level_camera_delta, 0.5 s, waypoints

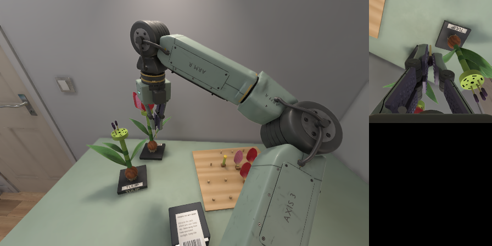R -97 244 396, -9 99 11, -84 -2 -54, 7. Base. Head 14 31. Camera 590, 0 52 85, 100 0 0

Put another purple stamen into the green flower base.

R371489514506464501498 B500500500 E499500
